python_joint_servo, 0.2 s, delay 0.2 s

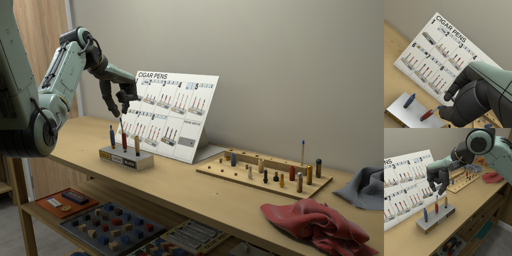R joints -58 10 115 -21 -88 25, 417 430 179, 9 4 -99, 89 45 10, 3, tips 20 40 148, 21 72 149, 8 52 89, -13 48 79. Torso joints 766. Camera 134 -702 414, 41 88 -26, 90 -43 -4
arm.servo_j([-1.017, 0.178, 2.015, -0.366, -1.530, 0.439])
arm.gripper.move(0.003)
arm.move_thumb(0.020, 0.040, 0.148)
arm.move_index(0.021, 0.072, 0.149)
arm.move_middle(0.008, 0.052, 0.089)
arm.move_ring(-0.013, 0.048, 0.079)
torso.move(0.766)

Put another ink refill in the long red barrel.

arm.servo_j([-1.031, 0.141, 1.988, -0.391, -1.455, 0.472])
arm.gripper.move(0.000)
arm.move_thumb(0.020, 0.044, 0.148)
arm.move_index(0.022, 0.069, 0.149)
arm.move_middle(0.008, 0.052, 0.087)
arm.move_ring(-0.013, 0.048, 0.078)
